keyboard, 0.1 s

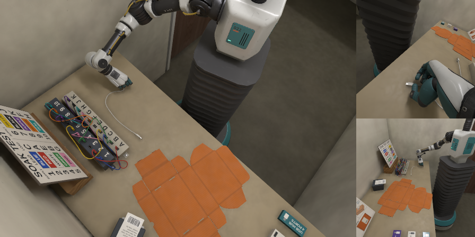R -158 1197 736, 19 95 27, 83 0 -56, 4, tips 18 33 106, 18 61 108, 6 44 74, -10 40 66, -21 39 59. Base. Camera 2041, 10 91 40, 99 -11 0

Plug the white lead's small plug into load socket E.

> f5 s2 q3 x1
